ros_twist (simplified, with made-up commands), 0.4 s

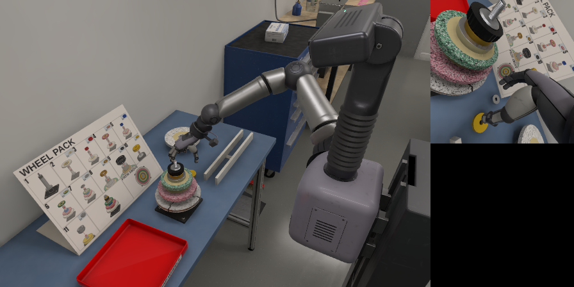R 544 -133 111, 0 0 -100, 82 57 0, 62, tips 12 2 105, 19 77 105, 5 77 105, -8 34 55. Base. Camera 50 566 806, 38 -71 -59, -88 -47 0

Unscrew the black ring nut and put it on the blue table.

twist: {linear: {x: -0.041, y: 0.121, z: 0.139}, angular: {x: -0.02, y: 0.00, z: -1.12}}
gripper: {position: 0.062}
thumb: {thumb_x: 0.000, thumb_y: 0.000, thumb_z: 0.000}
index: {index_x: 0.000, index_y: 0.000, index_z: 0.000}
middle: {middle_x: 0.000, middle_y: 0.000, middle_z: 0.000}
ring: {ring_x: 0.000, ring_y: 0.000, ring_z: 0.000}
cmd_vel: {linear: {x: 0.000, y: 0.000}, angular: {z: 0.000}}
